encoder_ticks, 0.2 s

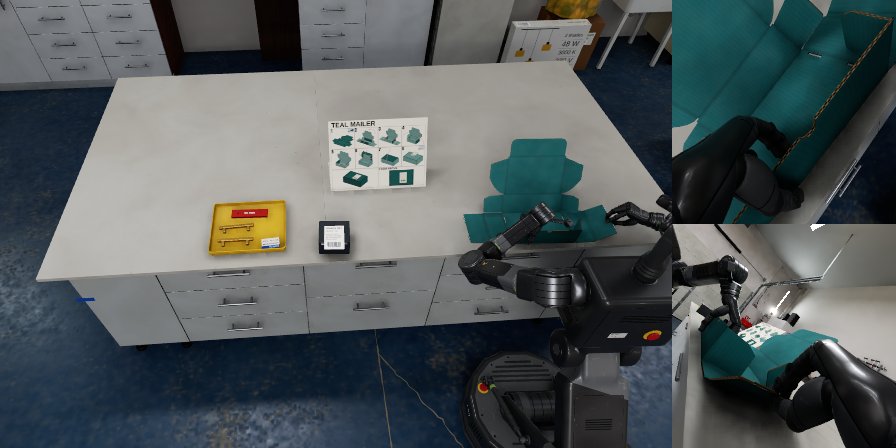R joints 26 39 -8 71 127 -75 -87, 507 -264 54, 28 74 -62, 22 58 79, 0, tips 15 34 123, 23 45 124, 6 48 123, -10 42 57, -22 41 51. L joints 48 25 -51 110 35 -93 39, 456 61 21, -13 4 -99, -93 33 14, 48, tips 15 -14 125, 23 -78 125, 6 -77 125, -10 -41 64, -22 -39 59. Torso joints 273. Base. Camera -690 865 1466, 65 -2 -76, -3 -100 0
2347,2493,1954,2851,3496,1191,1061,0,15,34,123,23,45,124,6,48,123,-10,42,57,-22,41,51,2592,2327,1464,3300,2441,995,2490,48,15,-14,125,23,-78,125,6,-77,125,-10,-41,64,-22,-39,59,273,0,0,2048

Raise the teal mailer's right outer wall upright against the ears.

2389,2539,1906,2963,3429,1247,1198,0,18,61,110,18,32,117,4,35,116,-10,42,56,-21,41,52,2588,2325,1456,3283,2451,990,2482,36,15,-15,125,23,-73,125,6,-76,125,-10,-41,64,-21,-39,58,272,0,0,2048
